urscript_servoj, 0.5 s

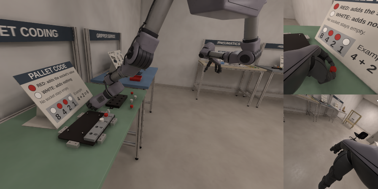R joints -11 25 103 -13 -99 113, 330 -512 1060, 12 -4 -99, -31 -95 0, 96, tips 15 -12 123, 26 105 124, 5 106 125, -16 106 122, -40 102 103. L joints 3 19 58 139 53 -18, 402 516 875, 64 30 -71, 50 -86 8, 7, tips 13 -29 123, 21 -59 125, 5 -44 71, -11 -40 63, -27 -38 57. Torso joints 729. Base. Camera -431 597 1301, 81 -44 -39, -46 -89 6
servoj([-0.1882, 0.4297, 1.7905, -0.2186, -1.7226, 1.9661]) # right
rq_move(0) # right
set_thumb([0.015, -0.012, 0.123]) # right
set_index([0.026, 0.105, 0.124]) # right
set_middle([0.005, 0.106, 0.125]) # right
set_ring([-0.016, 0.106, 0.122]) # right
set_little([-0.040, 0.102, 0.103]) # right
servoj([0.0489, 0.3279, 1.0066, 2.4342, 0.9263, -0.3190]) # left
rq_move(236) # left
set_thumb([0.013, -0.029, 0.123]) # left
set_index([0.021, -0.059, 0.125]) # left
set_middle([0.005, -0.044, 0.071]) # left
set_ring([-0.011, -0.040, 0.063]) # left
set_little([-0.027, -0.038, 0.057]) # left
set_torso([0.729])
set_base([0.000, 0.000, 0.0000])

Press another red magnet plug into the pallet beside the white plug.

servoj([-0.0632, 0.3734, 1.2209, 2.5387, 1.0318, -0.3715]) # left
rq_move(255) # left
set_thumb([0.017, -0.048, 0.117]) # left
set_index([0.020, -0.041, 0.117]) # left
set_middle([0.005, -0.044, 0.066]) # left
set_ring([-0.011, -0.041, 0.058]) # left
set_little([-0.027, -0.038, 0.053]) # left
set_base([0.000, 0.000, 0.0004])
